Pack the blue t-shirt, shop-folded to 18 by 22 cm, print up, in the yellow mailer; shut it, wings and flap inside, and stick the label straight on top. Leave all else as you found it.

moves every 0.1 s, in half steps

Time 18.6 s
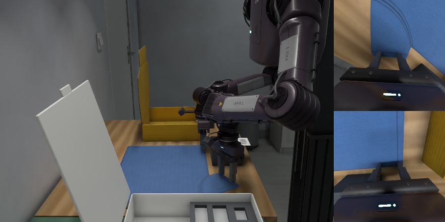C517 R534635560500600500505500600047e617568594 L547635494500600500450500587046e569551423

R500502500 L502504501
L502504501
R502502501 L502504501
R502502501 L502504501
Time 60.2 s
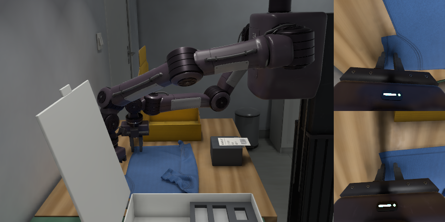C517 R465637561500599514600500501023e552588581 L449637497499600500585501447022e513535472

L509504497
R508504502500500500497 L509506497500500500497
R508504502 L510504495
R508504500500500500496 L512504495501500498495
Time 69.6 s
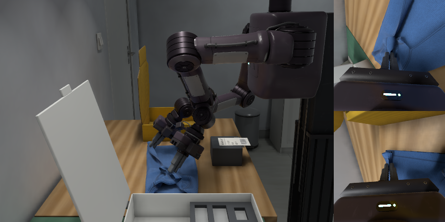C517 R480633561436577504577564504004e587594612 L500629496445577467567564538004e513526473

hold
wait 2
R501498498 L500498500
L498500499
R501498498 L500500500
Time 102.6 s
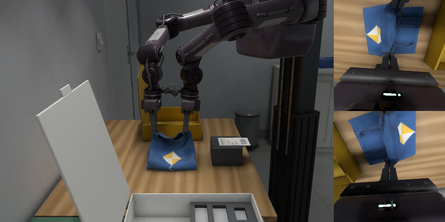C517 R485609545498600495484495401002e503514615 L515609540488599497509505599004e547506482

R511498470500494500500 L511500476500496500500e510500480 B499497487
R508498480 L508498481499496502500e506498487 B500498490
R504498487500498500500 L504498489 B500499493
R502498492 L502498492500498500500
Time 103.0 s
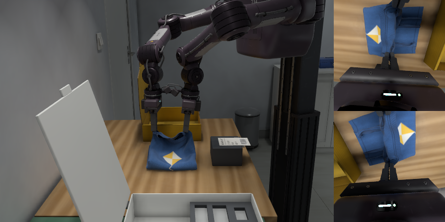C517 R485609545498600496484495401002e505514615 L515609540487599497510505599004e546506481

hold
hold
hold
hold
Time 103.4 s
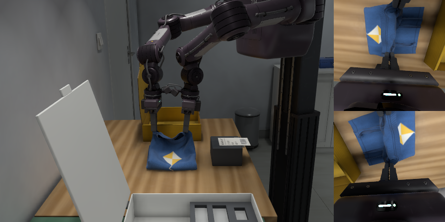C517 R485609545498600496485495401002e505514615 L515609540487599497509505599004e546506481

hold
R501500502498498501500 L501502504
R501502504498496501500 L501504509498502501500
R500504508498494501500 L504508514494502500500
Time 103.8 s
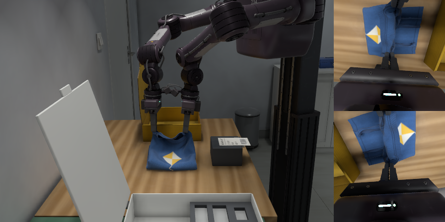C517 R485610545498600494487494401002e505515616 L515610541487599495510506599004e545506482

R501506511495492503500 L503512518492502500500
R500510513493490502500 L502514521492502500500
R498514514493488502500 L503516524492504500500
R498516514493488504500 L503520524489504501500
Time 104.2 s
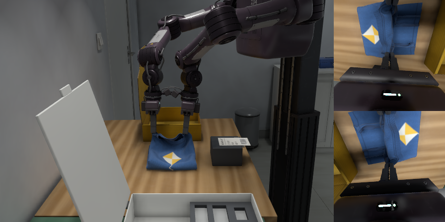C517 R484613548497599489495489401002e505515621 L515614546487599489512512599004e542509490

R500518515493488504500 L504522522489504501500
R502520515493488504500 L502522520489504501500
R502522515493486504500 L503522518490504499500
R502522515491486501500 L503522518492504500500
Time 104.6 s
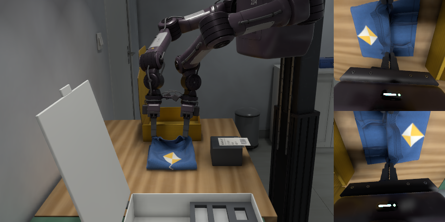C517 R484618552496598483505483402002e505517627 L516619551487597482515520597004e540513501

R501522517491488501500 L503524518492506500500
R504524516491490503500 L504524516490506499500
R504528514491490503500 L504524514490506499500
R502528515491490503500 L504524514492506500500
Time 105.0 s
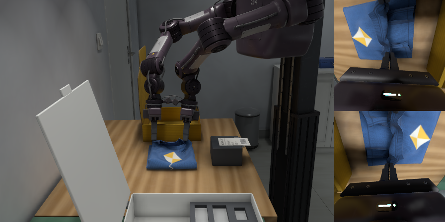C517 R484624555496597476514477404002e507520634 L516625554487596475519527594004e539517511

R502528515491492503500 L503522511492506500500
R502524513493494504500 L502520507492506500500
R503520511495494503500 L503518505494504500500
R504516507495494503500 L503514505496502501500e507520517
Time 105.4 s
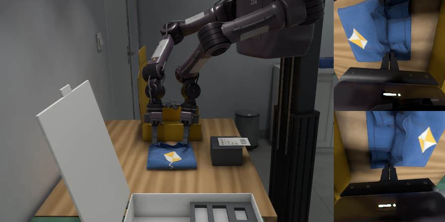C517 R484629558495595471519472406002e508522638 L516630556487595470522532592004e540521518

R503512505 L503508503498502499500e506518508
Le503510503
R502500499
hold
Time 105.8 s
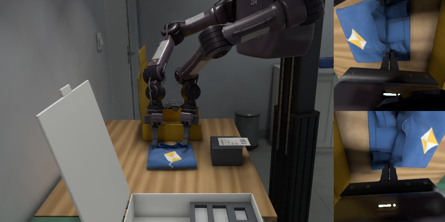C517 R484630559495595470520471406002e509523639 L516630557487594470523532592004e541523519

L502500499
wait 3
R502498501500500500513 L502498499500500500512
L502498501
R502496501500500500528 L503496503499500502527
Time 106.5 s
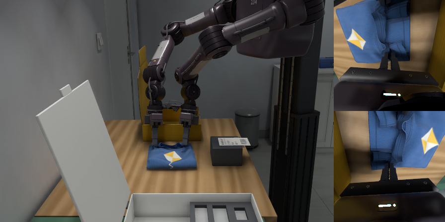C517 R484630559495595470520471406002e509523639 L516630557487594470523532592014e541523519

R503496503
R503496503 L504496501
hold
hold
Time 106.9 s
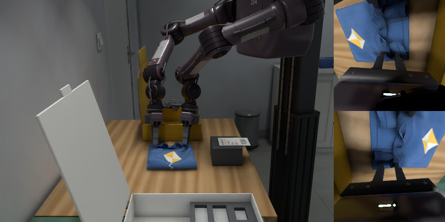C517 R484630559495595470520471406030e509523640 L516630557486594470523533592031e541523520

hold
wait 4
R504492495502500499497 L500494494502500501497
R505486491505500497491 L499488489506500500491
R505482485509502499500 L498482485510498501500
